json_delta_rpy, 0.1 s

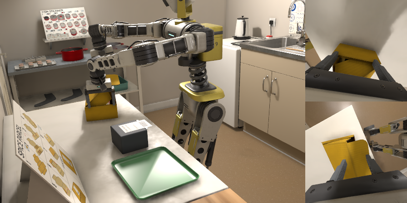R 425 -118 1048, -15 2 -99, -98 10 16, 58. L 489 44 934, -2 -22 -98, 99 -11 0, 104. Base. Camera 611 1445 1434, -24 -91 -34, -96 28 -6

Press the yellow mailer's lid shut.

{"right": {"position": {"x": 0.7, "y": -0.5, "z": 0.8}}}
